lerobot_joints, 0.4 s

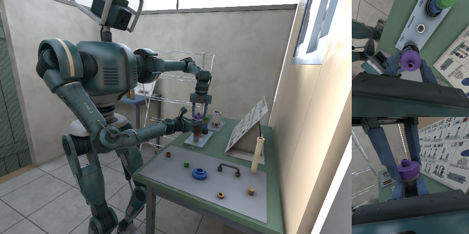R joints 38 -8 -85 78 134 10 -97, 343 329 133, 29 96 -4, 96 -29 0, 25. L joints 105 80 -112 127 88 -83 164, 342 327 167, 0 -1 -100, 89 47 0, 48. Torso joints 409. Base. Camera 759 -516 458, -53 79 -31, 82 57 7
{"right_j1.pos": 37.6, "right_j2.pos": -7.9, "right_j3.pos": -85.2, "right_j4.pos": 77.6, "right_j5.pos": 134.2, "right_j6.pos": 10.4, "right_j7.pos": -97.3, "right_grip.pos": 23, "left_j1.pos": 105.3, "left_j2.pos": 79.9, "left_j3.pos": -111.7, "left_j4.pos": 126.8, "left_j5.pos": 88.3, "left_j6.pos": -82.6, "left_j7.pos": 164.2, "left_grip.pos": 44, "t1.pos": 409.3, "forward.pos": 0.0, "left.pos": 0.0, "turn_left.pos": 0.0}

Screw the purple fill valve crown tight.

{"right_j1.pos": 37.4, "right_j2.pos": -8.0, "right_j3.pos": -85.0, "right_j4.pos": 77.5, "right_j5.pos": 134.1, "right_j6.pos": 10.8, "right_j7.pos": -97.4, "right_grip.pos": 0, "left_j1.pos": 103.4, "left_j2.pos": 80.1, "left_j3.pos": -109.7, "left_j4.pos": 126.7, "left_j5.pos": 88.1, "left_j6.pos": -82.9, "left_j7.pos": 129.5, "left_grip.pos": 35, "t1.pos": 409.4, "forward.pos": 0.0, "left.pos": 0.0, "turn_left.pos": 0.0}
